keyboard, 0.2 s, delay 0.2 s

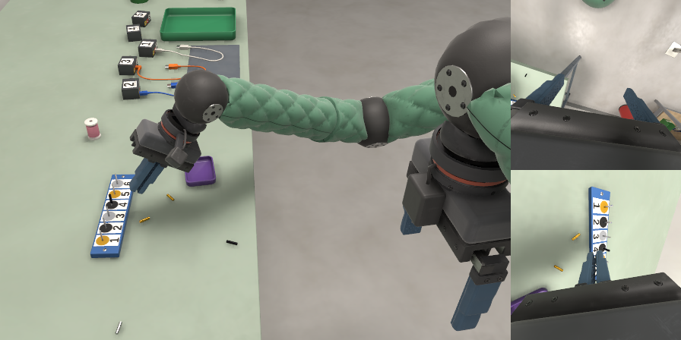R -210 623 715, -58 80 -14, -76 -60 -27, 4. L 178 402 339, 0 100 0, 17 0 -98, 110. Camera 686, 0 64 77, 100 0 0

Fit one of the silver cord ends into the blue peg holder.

R> a8 r1 w8 i6 q5 l1 x4
